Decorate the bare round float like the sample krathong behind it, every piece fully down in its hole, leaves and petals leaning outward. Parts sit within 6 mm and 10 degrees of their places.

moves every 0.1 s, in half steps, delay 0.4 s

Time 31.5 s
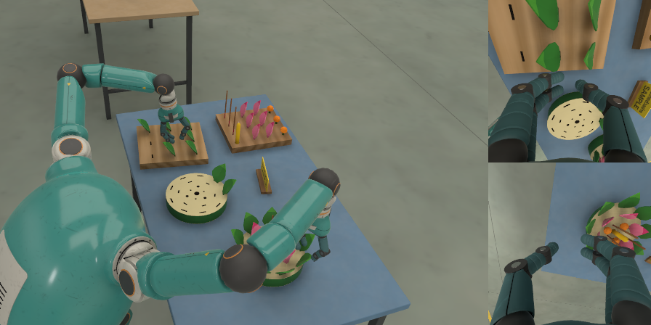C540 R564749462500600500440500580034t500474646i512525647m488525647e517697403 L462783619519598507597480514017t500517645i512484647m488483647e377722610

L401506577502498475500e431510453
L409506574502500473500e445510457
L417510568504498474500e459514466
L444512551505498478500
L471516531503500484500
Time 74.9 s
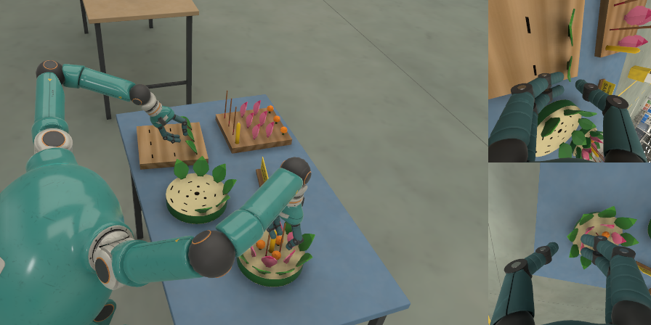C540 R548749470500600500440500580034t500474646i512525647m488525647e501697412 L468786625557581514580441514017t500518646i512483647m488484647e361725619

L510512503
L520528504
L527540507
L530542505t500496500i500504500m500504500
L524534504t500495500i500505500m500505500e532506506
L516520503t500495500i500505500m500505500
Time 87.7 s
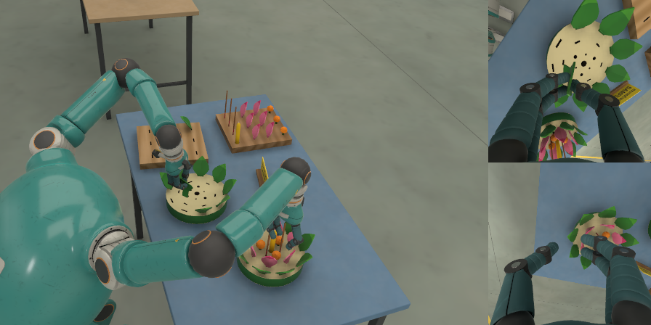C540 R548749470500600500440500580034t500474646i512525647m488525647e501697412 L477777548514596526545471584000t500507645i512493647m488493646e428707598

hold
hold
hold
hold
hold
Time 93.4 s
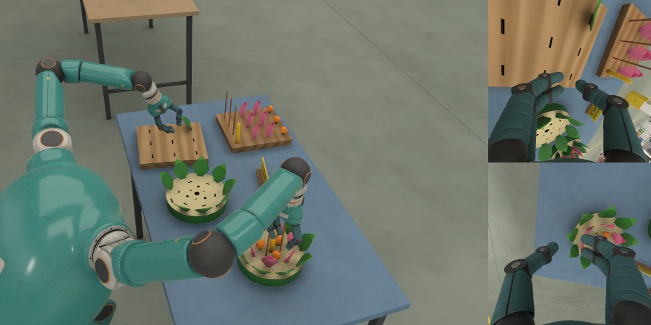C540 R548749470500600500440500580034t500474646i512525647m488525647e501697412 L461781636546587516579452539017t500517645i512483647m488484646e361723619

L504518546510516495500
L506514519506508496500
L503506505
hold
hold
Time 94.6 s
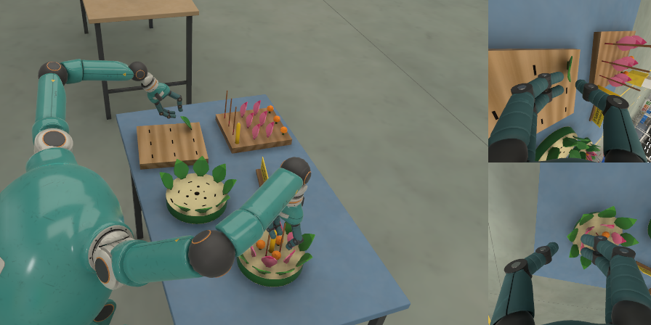C540 R548749470500600500440500580034t500474646i512525647m488525647e501697412 L460786664557581514580441515017t500517645i512483647m488484646e362726620

L524534504i500506499m500504500
L516522503t500495500m500504500
L508510501t500495500i500505500m500504500
L504504499t500495500i500504500m500504500
Lt500495500i500504500m500504500
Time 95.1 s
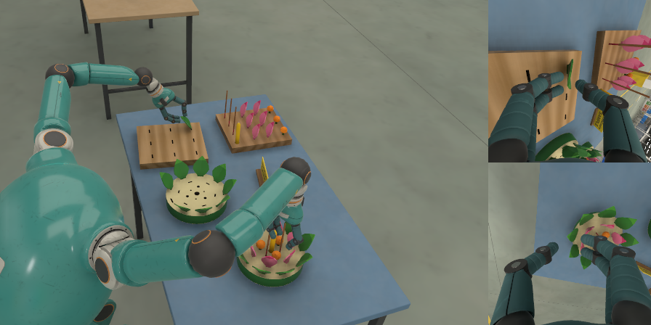C540 R548749470500600500440500580034t500474646i512525647m488525647e501697412 L465794665557581514580442515016t500517645i512484647m488484646e368729622

L499502502t500495500i500505500m500504500
Lt500496500m500505500
Lt500501500i500499500
Lt500497499i500502499m500501500
Lt500493497i500505498m500503498
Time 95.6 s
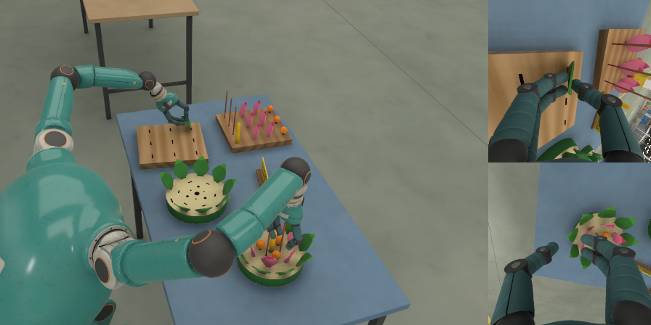C540 R548749470500600500440500580034t500474646i512525647m488525647e501697412 L467797666557581514580441515002t500509645i512491646m488490646e371731622

L502498501t500488495i500508497m500506497
L501484498t500489494i500509496m500507496
L501466498t500489494m500508496
L497448495499500502500t500489495e494474494
L497438484499498504500m500508497e494470494
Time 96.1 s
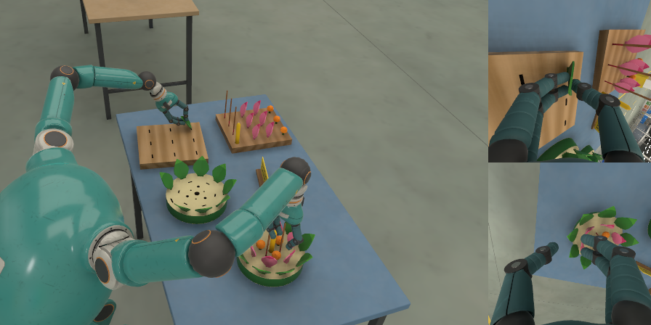C540 R548749470500600500440500580034t500474646i512525647m488525647e501697412 L467797666557581514580441515000t500508646i512492647m488492647e371731622

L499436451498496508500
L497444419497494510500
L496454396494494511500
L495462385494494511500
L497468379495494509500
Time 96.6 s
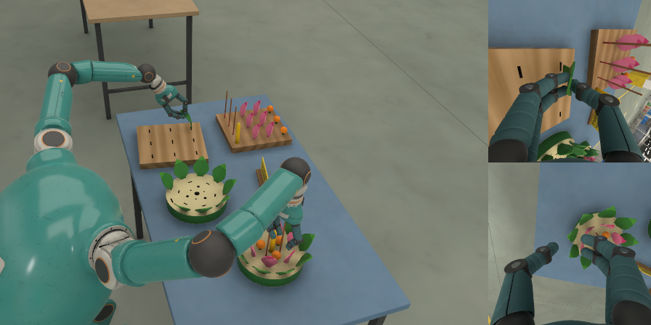C540 R548749470500600500440500580034t500474646i512525647m488525647e501697412 L467787664556582514580442516000t500506645i512493646m488493646e369727621

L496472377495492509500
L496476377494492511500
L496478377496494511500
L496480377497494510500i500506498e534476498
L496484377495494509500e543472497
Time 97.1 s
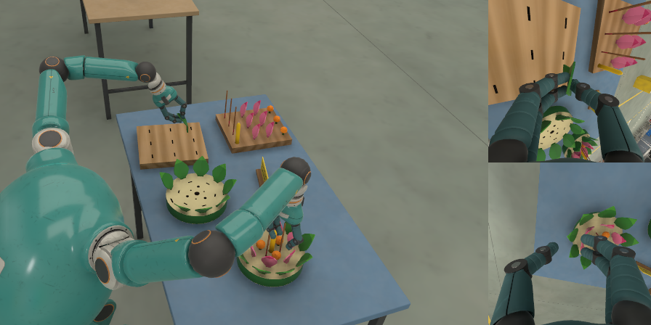C540 R548749470500600500440500580034t500474646i512525647m488525647e501697412 L466775640549586514583449522000t500506645i512493646m488492646e364721619

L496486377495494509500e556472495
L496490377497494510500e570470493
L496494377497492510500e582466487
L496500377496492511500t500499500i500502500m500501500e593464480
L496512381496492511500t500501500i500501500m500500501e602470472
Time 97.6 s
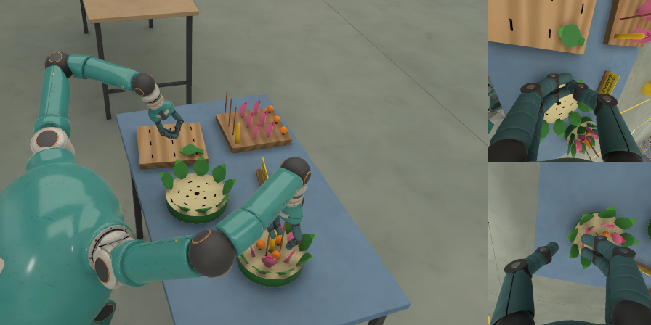C540 R548749470500600500440500580034t500474646i512525647m488525647e501697412 L466769603540591514586458530000t500502644i512495645m488495645e372715618

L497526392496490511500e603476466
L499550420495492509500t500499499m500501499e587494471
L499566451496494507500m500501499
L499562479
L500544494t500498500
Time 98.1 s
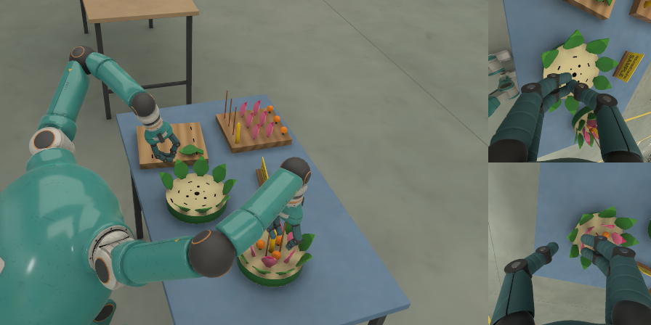C540 R548749470500600500440500580034t500474646i512525647m488525647e501697412 L465768569531594514587466536000t500504644i512495646m488494646e395706614

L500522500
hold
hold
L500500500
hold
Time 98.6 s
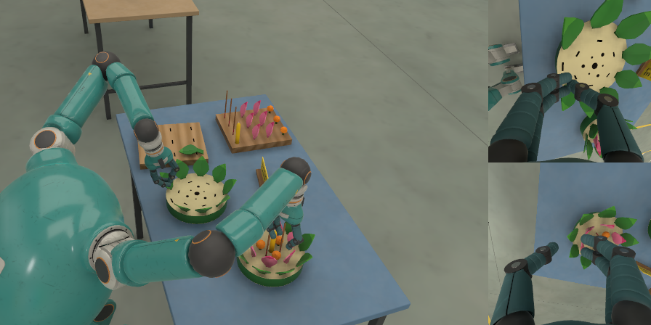C540 R548749470500600500440500580034t500474646i512525647m488525647e501697412 L465782556525596513587472541000t500504644i512495646m488495646e411709610

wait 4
L503500509497492501500t500502500i500498500m500498500
L505498525494482500500t500518502i500484502m500483502
L510496554487468500500t500533502i500470502m500473502
L516494581483456501500t500536501i500466501m500469501
L520492601482452503500t500527499i500475499m500477500e435512525
L521492612484454503500i500484498m500483498
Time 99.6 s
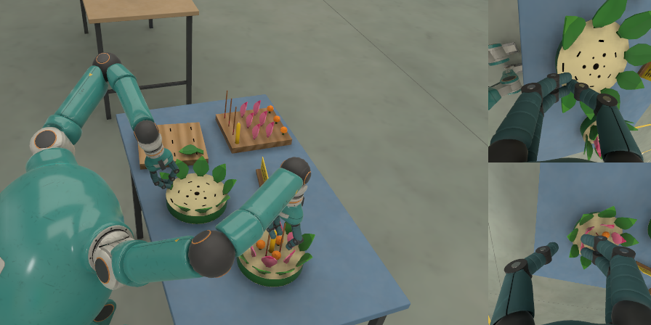C540 R548749470500600500440500580034t500474646i512525647m488525647e501697412 L465783557525596513586472543000t500504645i512495646m488494646e411710611

L521494616486454504500
L523496619486454504500
L523496619486456504500m500498500
L523498619488456505500
L523504617488452505500e508510502
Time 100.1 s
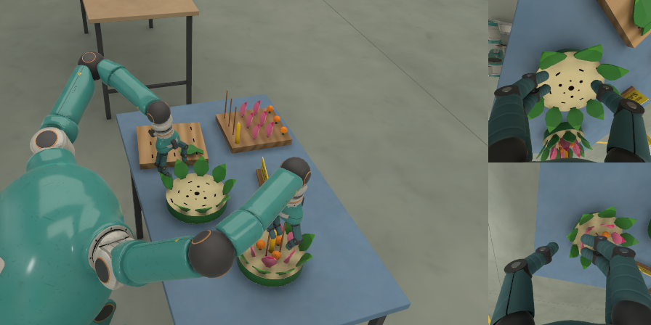C540 R548749470500600500440500580034t500474646i512525647m488525647e501697412 L468782576520598508566480572064t500542647i512461648m488462648e396713617

L522510614490450505500e521512500
L520522599489452507500e530516499
L515536576491456508500
L509536543495470503500
L503536516
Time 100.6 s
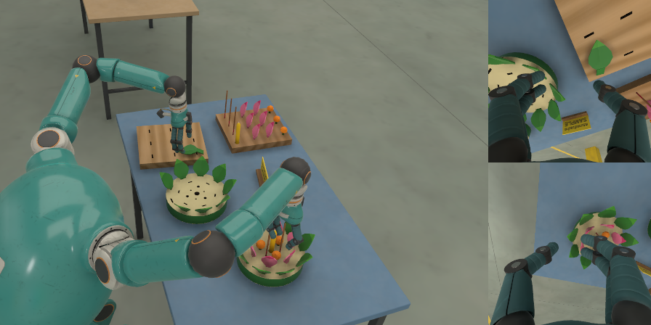C540 R548749470500600500440500580034t500474646i512525647m488525647e501697412 L474781612513599501526496597074t500546646i512455647m488455647e392718619

L501520504500496500500
L500506500
hold
hold
hold
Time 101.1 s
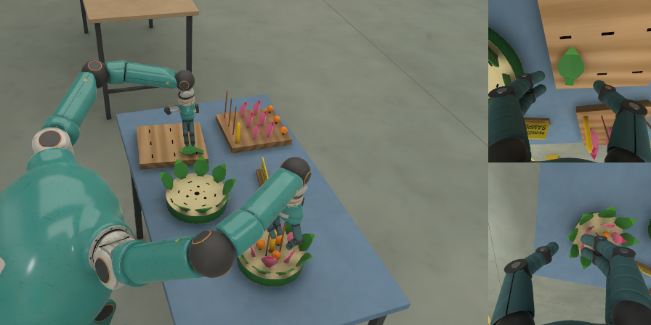C540 R548749470500600500440500580034t500474646i512525647m488525647e501697412 L476790629509600497494503600074t500546646i512455647m488455647e398723619

hold
hold
L500514500503502499500
L502530501505504497500
L503542499506506496500
L501548498504506495500
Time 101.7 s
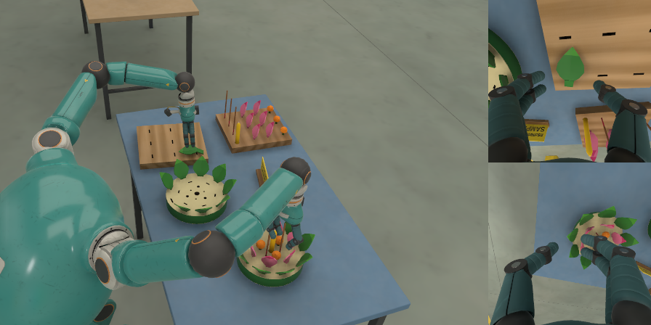C540 R548749470500600500440500580034t500474646i512525647m488525647e501697412 L476790629508600497493503600074t500546646i512455647m488455647e398723619

L500540500
L500528500
L500520500
L500516500
L500510500
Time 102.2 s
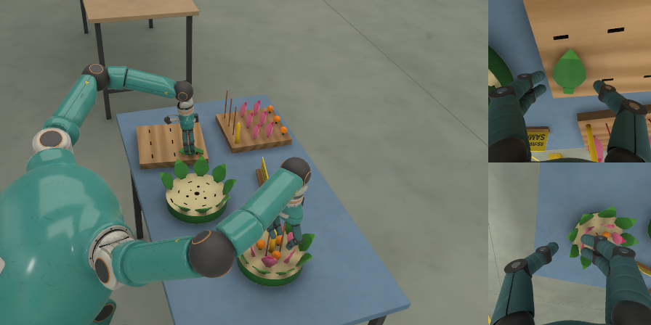C540 R548749470500600500440500580034t500474646i512525647m488525647e501697412 L477799629511599500497500600074t500546646i512455647m488455647e398726620

hold
hold
Lt500496500i500504500m500504500
Li500505500m500505500
Lt500496500i500505500m500505500
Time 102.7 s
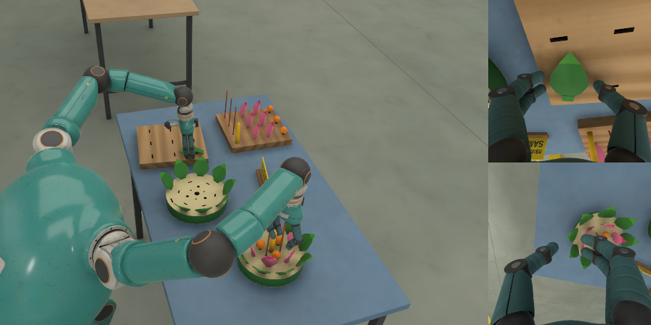C540 R548749470500600500440500580034t500474646i512525647m488525647e501697412 L477804629511599500498500600074t500546646i512455647m488455647e398728621

Lt500496500i500505500m500505500
Lt500495500i500505500m500505500
Li500505500m500505500
Lt500495500i500505500m500505500
Lt500495500i500505500m500505500
Lt500495500i500505500m500505500
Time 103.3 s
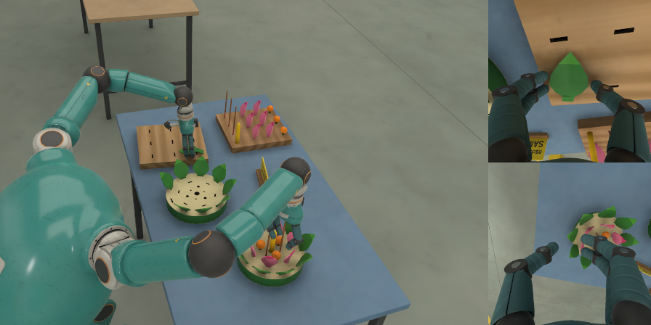C540 R548749470500600500440500580034t500474646i512525647m488525647e501697412 L477804629511599500498500600063t500541646i512461647m488461647e398728621

Lt500500499i500499500m500505500
Lt500499499i500501500m500501500
Lt500495499i500503500m500502500
Lt500492499i500505499m500503499
hold
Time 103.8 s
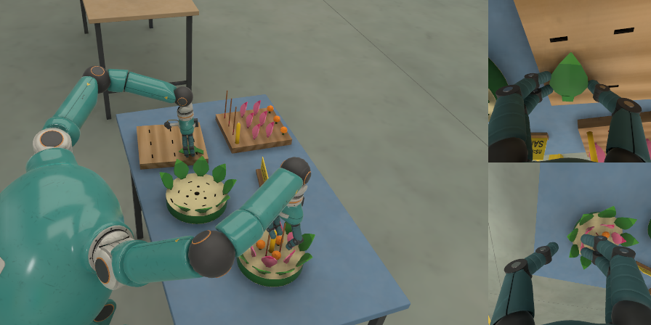C540 R548749470500600500440500580034t500474646i512525647m488525647e501697412 L477804629511599500498500600053t500536646i512465647m488467647e398728621

Li500505499m500504499
L500494500m500504499
L500490500
L500484500
L500482500
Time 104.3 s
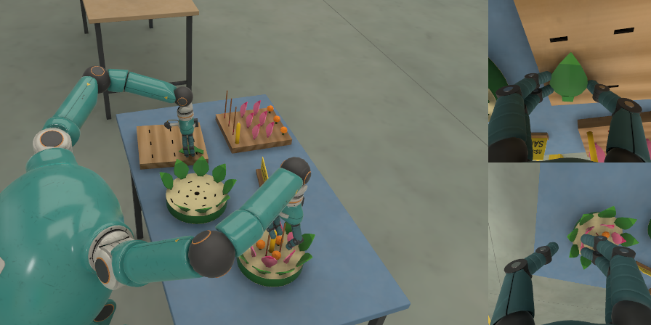C540 R548749470500600500440500580034t500474646i512525647m488525647e501697412 L477804629511599500498500600051t500535645i512466647m488468647e398728621

L500480500
L500480500
L500476500
L500474500
L500470500t500495499i500505499m500504499
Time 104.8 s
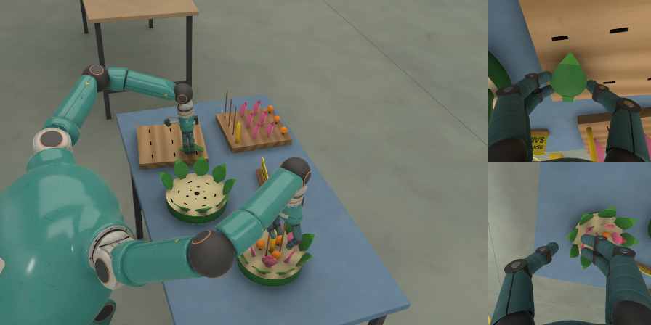C540 R548749470500600500440500580034t500474646i512525647m488525647e501697412 L477801629511599500498500600049t500534645i512466646m488469646e398727620

L500466500
L500464500e499480496
L501466498502500501500
L501480498
hold
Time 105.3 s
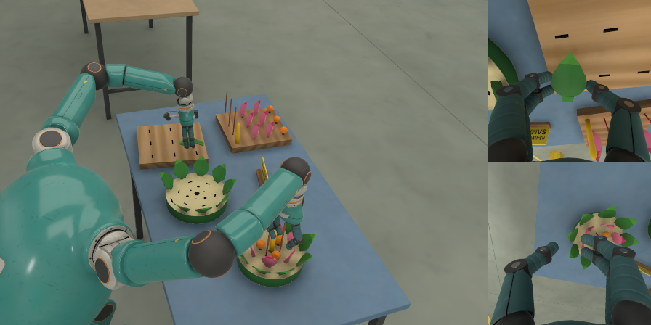C540 R548749470500600500440500580034t500474646i512525647m488525647e501697412 L477793629511599500497500600049t500533645i512466646m488469646e397725620

hold
hold
hold
hold
Rt500502500i500499500m500499500 L501488498500508500500
Rt500508498i500494499m500494499 L502476494501520498500
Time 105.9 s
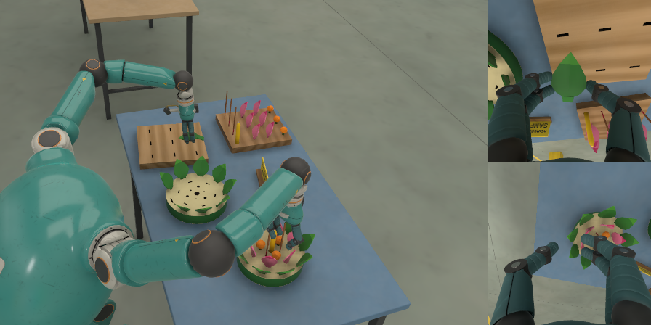C540 R548749470500600500440500580034t500474646i512525647m488525647e501697412 L477788629511599501497499600048t500533645i512467646m488470646e397722619

Rt500503499i500498499m500498499 L507470483504538495500
Rt500508497i500493498m500493498 L512470470508556494500
Rt500499501i500501501m500501501 L516470457510568495500
Rt500503500i500498500m500498500 L522472446510574495500
Rt500506499i500495499m500495499 L527476435511574493500
Rt500498501i500500501m500500501 L529478430511574491500e520488492
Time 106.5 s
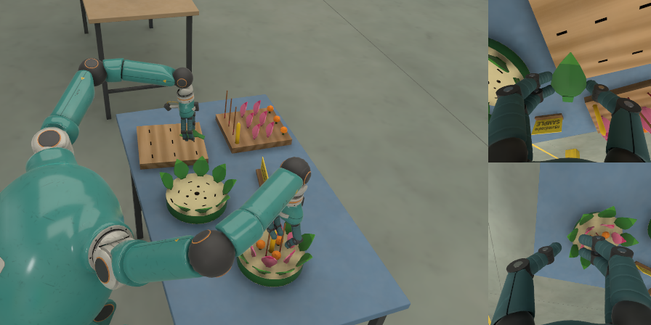C540 R548749470500600500440500580025t500479645i512521646m488521646e501697412 L478783626513599501519497598048t500533645i512467646m488470646e396721619

Ri500502501m500502501 L530478426513576492500e522488490
L530478421513576492500e529488488
L533480416515576492500
L534482414515574492500
L535480412515574492500
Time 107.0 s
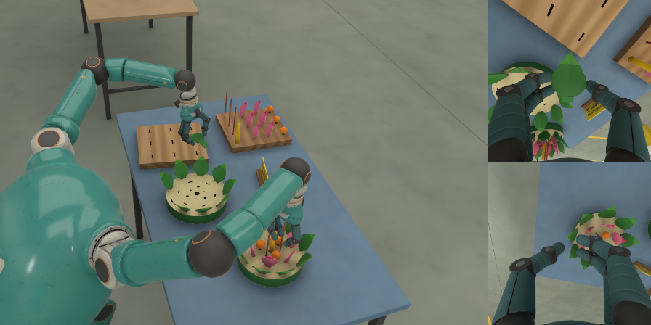C540 R548749470500600500440500580019t500482644i512519646m488519646e501697412 L485776610519598500576485563048t500533645i512467646m488470646e399718618

L535480411518574491500
L538482409520574492500
L538482409520574492500e555488467
L538482409520574490500e553488465
L538482409520574490500e553486460
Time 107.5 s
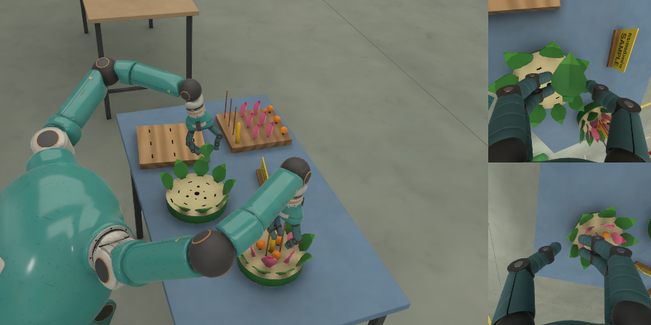C540 R548749470500600500440500580025t500478646i512521647m488521647e501697412 L495770586525597498597475495048t500533645i512467646m488470646e409716614

L538484407522574490500e557490455
L538482407524572491500
L536484409525572489500
R500500500502500501500 L535484411525572489500
R498500499510500503500 L535484412526572490500
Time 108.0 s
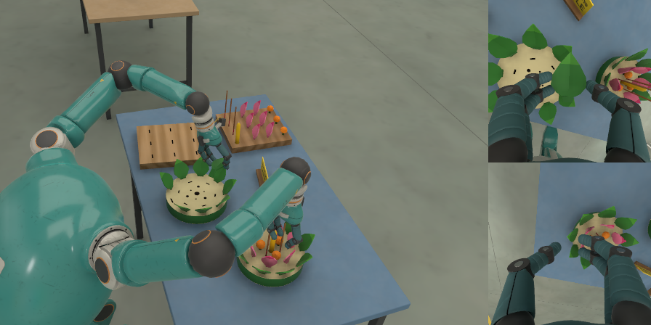C540 R548749470500600500440500580025t500478646i512521647m488521647e501697412 L505766564531595497572475436048t500533645i512467646m488470646e423713605

R498502499522500505500 L536484415526572490500
R496504499539498510500 L536486415526570490500
R491504501552498515500 L534488421529568488500e537490436
R486508506558498517500 L529488430526564490500e529490444
R485510508560498515500e531672445 L524488438525560489500
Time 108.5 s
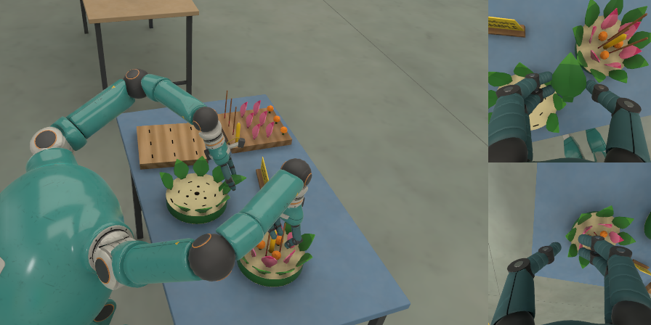C540 R547749471499600505440495580025t500478646i512521647m488521647e502698411 L516761537538593497505494400048t500533645i512467646m488470646e438712591

R482512509564498517500e513668460 L523490442526560490500
R480514508567500520500e493668470 L525490443531564489500
R480514510572500519500e482666486 L522492446531564489500
R479516514575498520500e470664501 L519494456529562488500
R481516515570498518500e465656518 L511496472524550491500
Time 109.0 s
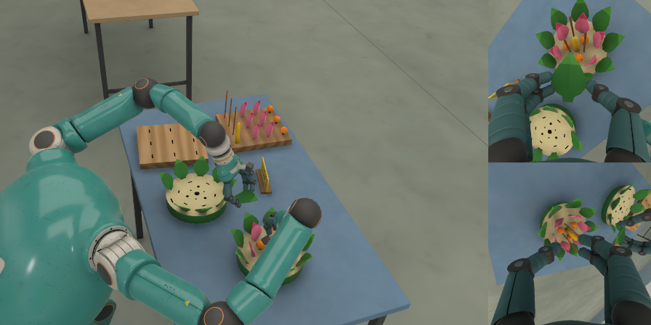C540 R544750473485584553442450564025t500478646i512521647m488521647e508730393 L525757517544590495448521417048t500533645i512467646m488470646e448710575

R485516514560500515500e464638533 L505498485518534495500
R489514522545500510500e472598533 L502498494509520497500
R489512534523498505500
R486510542508498502500
R489508541502500501500
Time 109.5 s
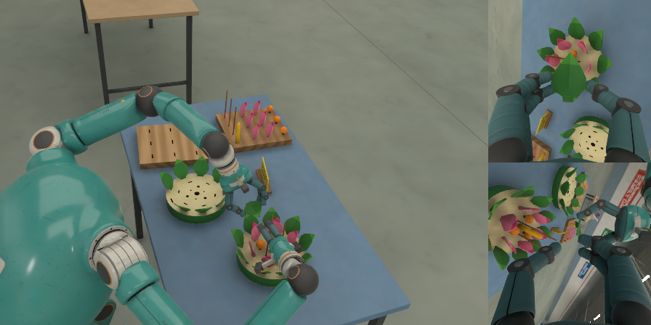C540 R538752477474531591455412517025t500478646i512521647m488521647e502774391 L530756506548587494418543462048t500533645i512467646m488470646e452710565

R491506527 L500502500502500501500
R496502511
L500500500
hold
hold
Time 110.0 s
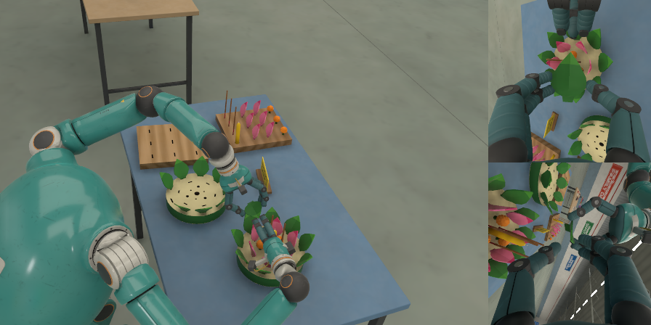C540 R535754486473514595459409502025t500478646i512521647m488521647e499789398 L530755505549587494416545469048t500533645i512467646m488470646e452710564

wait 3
R491502510500502494500
R482502522502504488500
R482502530
R488504532
R496504520
hold
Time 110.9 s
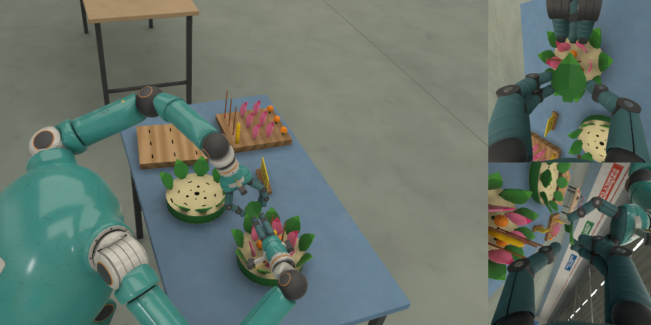C540 R534755488473515595457410502025t500478646i512521647m488521647e499790398 L530755505548587495416545469048t500533645i512467646m488470646e452710564

R500500500
Rt500504500i500496500m500496500
Rt500505500i500495500m500495500
Rt500505500i500495500m500495500
Rt500505500i500495500m500495500
